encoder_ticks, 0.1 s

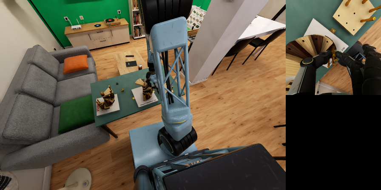R joints -18 26 -26 127 17 32 117, 553 -49 921, -3 -3 -100, -74 -67 5, 5, tips 0 -15 175, 30 97 176, 0 14 178, -30 94 176. Torso joints 500. Base. Camera 9 185 1639, 54 -14 -83, -25 -97 0
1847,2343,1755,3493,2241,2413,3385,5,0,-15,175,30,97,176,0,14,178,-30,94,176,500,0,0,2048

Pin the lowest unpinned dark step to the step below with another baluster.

1848,2344,1755,3493,2241,2413,3384,3,0,-16,175,30,97,176,0,14,178,-30,94,176,500,0,0,2048
